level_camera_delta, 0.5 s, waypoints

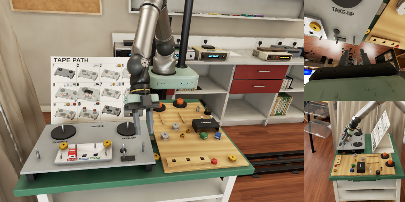R -4 383 536, 15 81 -56, 90 13 43, 35. Base. Camera 509, 2 45 89, 100 -5 0

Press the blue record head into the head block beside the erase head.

R592502530529422527500 B500500500
